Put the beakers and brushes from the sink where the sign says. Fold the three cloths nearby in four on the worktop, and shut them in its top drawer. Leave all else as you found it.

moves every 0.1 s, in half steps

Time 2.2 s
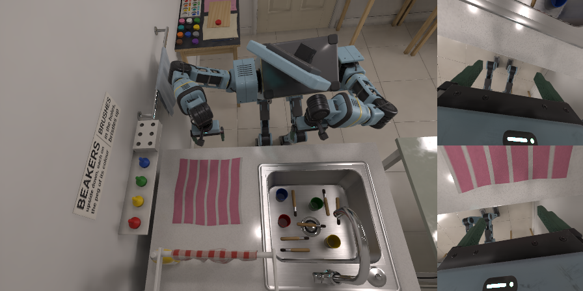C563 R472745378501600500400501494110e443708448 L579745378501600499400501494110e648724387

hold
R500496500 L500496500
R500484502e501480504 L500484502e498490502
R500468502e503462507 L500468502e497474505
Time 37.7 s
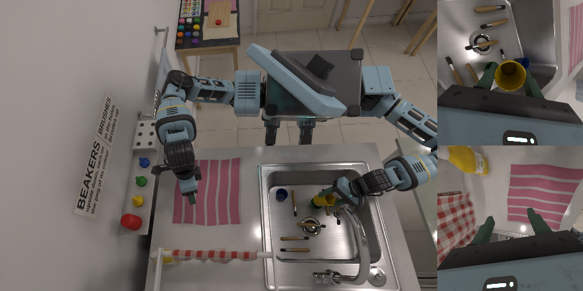C563 R462703307494597478474519595071e455667393 L590761311439578491431452554054e696720342

R571502523503508466500 L433438525512492531500
R567510522504506464500 L430436522512492531500
R565510520504506464500 L428432522512492531500
R563514520503506466500 L430434522512492531500
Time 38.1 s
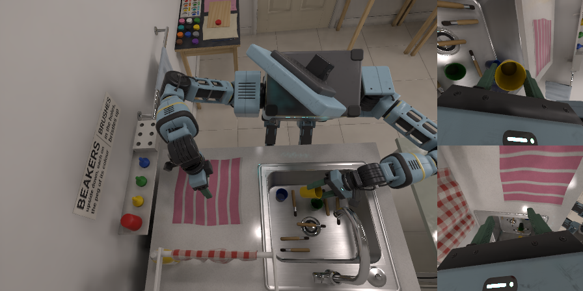C563 R479704312520596481485522596071e452670395 L573746316421561493443431544054e692719339

R563512520503506466500 L430434520511492533500
R563510520503506466500 L431434518511492533500e469498481
R563510520503506466505 L433438516510492531500e467496481
R563512520503506466500 L436442511510490531500e463504480
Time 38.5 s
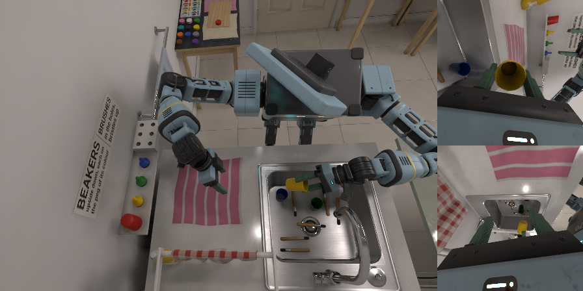C563 R493706317543589481496523597076e448674398 L558732320409542492458416534054e685719334

R561514521503506466500 L439452508512490531500e459520479
R561508519501506465500 L440454504511492533500e461532480
R561506519501506465500 L440452504511492533500
R561508519503504466500 L442454502512490531500
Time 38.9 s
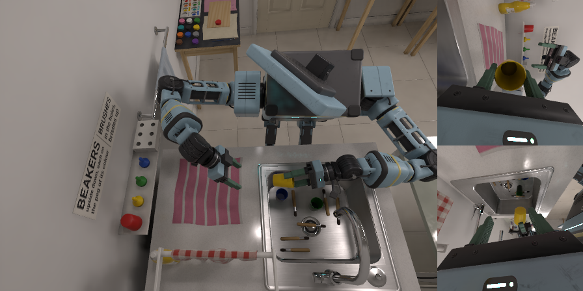C563 R506708321562576480506521598076e443681401 L545721321403520489478406525054e676725329

R559508519503504466500 L444456502510490531500
R548506516504504472500 L455464501509492526500
R534504511502504480500 L467474499508494520500
R519502506500502490500 L484486499
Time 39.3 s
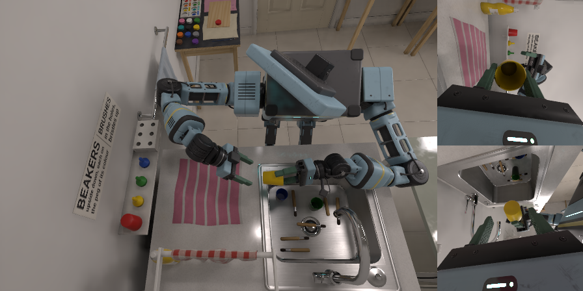C563 R515709324574564480512517598076e441686403 L536715321401504485493402518054e664740328

hold
hold
hold
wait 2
L500502502
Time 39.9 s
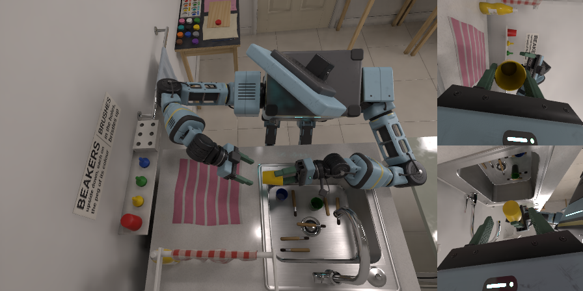C563 R516709324575563480512517598076e440687403 L536714321401504485493402518054e663740328

hold
hold
hold
R515504497
R532510494
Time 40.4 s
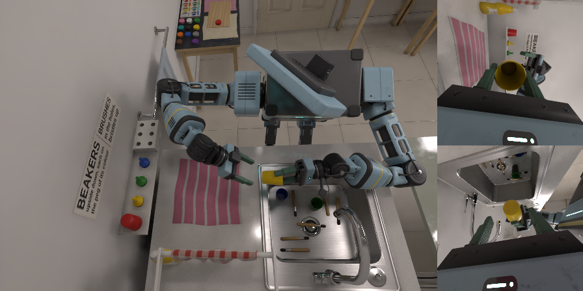C563 R517709324575563480512517598076e441686403 L536715322401504485493402518054e663741328

R549518492
R557522490
R555528489
R545528489
